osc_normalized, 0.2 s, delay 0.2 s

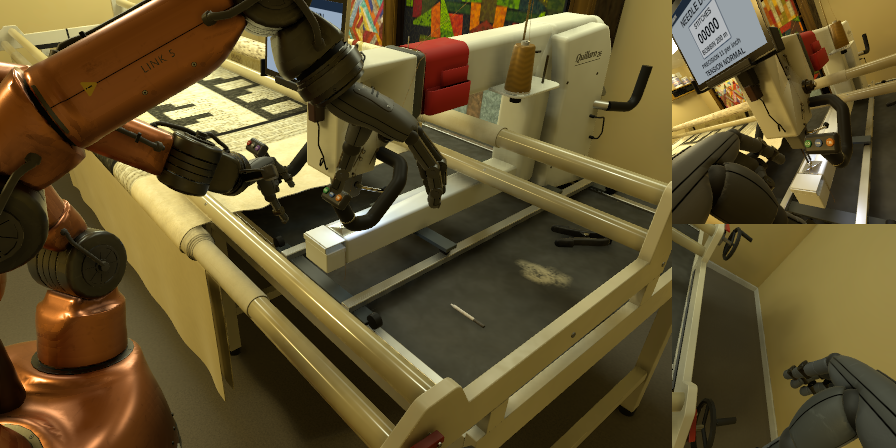R 524 35 557, 0 0 -100, 100 0 0, 81, tips 13 -10 103, 18 89 104, 3 90 105, -11 90 102. L 353 297 391, 44 26 -86, 4 -96 -27, 48, tips 13 2 105, 12 -80 105, 6 -36 62, -8 -34 55. Camera 539 -437 800, -12 84 -52, 99 13 -1

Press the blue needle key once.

done
